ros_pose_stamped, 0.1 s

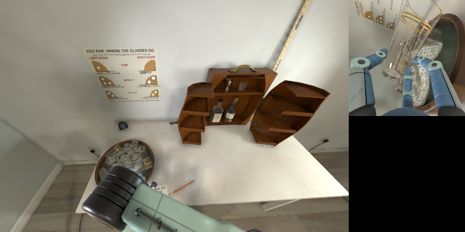R 320 416 114, 91 41 -1, -6 12 -99, 43, tips 0 -52 148, 15 11 148, -14 11 150. Base. Head -3 43. Camera 53 206 784, 73 -4 -68, -5 -100 0
pose: {position: {x: 0.3202, y: 0.4161, z: 0.1141}, orientation: {x: -0.568, y: 0.426, z: -0.342, w: 0.616}}
gripper: {position: 0.0427}
thumb: {thumb_x: 0.0000, thumb_y: -0.0515, thumb_z: 0.1480}
index: {index_x: 0.0154, index_y: 0.0109, index_z: 0.1480}
middle: {middle_x: -0.0135, middle_y: 0.0114, middle_z: 0.1502}
base: {forward: 0.0000, left: 0.0000, turn_left: 0.000}
head: {pan: -0.050, tilt: 0.749}

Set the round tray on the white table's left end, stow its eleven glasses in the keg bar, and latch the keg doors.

pose: {position: {x: 0.3261, y: 0.4191, z: 0.1302}, orientation: {x: -0.535, y: 0.407, z: -0.358, w: 0.648}}
gripper: {position: 0.0282}
thumb: {thumb_x: 0.0000, thumb_y: -0.0312, thumb_z: 0.1456}
index: {index_x: 0.0091, index_y: -0.0045, index_z: 0.1421}
middle: {middle_x: -0.0082, middle_y: 0.0010, middle_z: 0.1461}
base: {forward: 0.0000, left: 0.0001, turn_left: 0.000}
